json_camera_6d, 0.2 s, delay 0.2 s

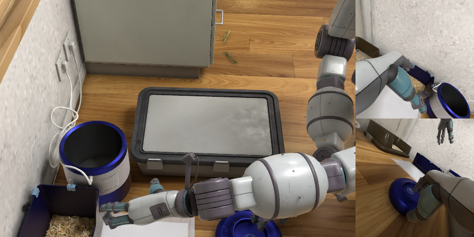R 290 318 1532, -27 74 61, -89 5 -45, 70, tips 21 12 154, 30 103 155, 6 103 154. L -116 197 1249, -42 -5 91, 82 -44 35, 119, tips 21 14 152, 30 -130 154, 6 -130 154. Camera 1396, -1 -69 -72
{"right": {"position": [0.290, 0.318, 1.532], "rotation": [0.367, 0.668, -0.648, -0.890, 0.051, -0.452], "gripper": 0.070, "thumb": [0.021, 0.012, 0.154], "index": [0.030, 0.103, 0.155], "middle": [0.006, 0.103, 0.154]}, "left": {"position": [-0.116, 0.197, 1.249], "rotation": [-0.385, -0.894, -0.229, 0.824, -0.445, 0.352], "gripper": 0.119, "thumb": [0.021, 0.014, 0.152], "index": [0.030, -0.130, 0.154], "middle": [0.006, -0.130, 0.154]}}

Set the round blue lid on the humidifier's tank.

{"right": {"position": [0.292, 0.320, 1.536], "rotation": [0.368, 0.667, -0.648, -0.891, 0.052, -0.452], "gripper": 0.070, "thumb": [0.021, 0.013, 0.154], "index": [0.030, 0.103, 0.155], "middle": [0.006, 0.103, 0.154]}, "left": {"position": [-0.116, 0.197, 1.249], "rotation": [-0.385, -0.894, -0.229, 0.824, -0.444, 0.352], "gripper": 0.119, "thumb": [0.021, 0.013, 0.152], "index": [0.030, -0.130, 0.154], "middle": [0.006, -0.130, 0.154]}}
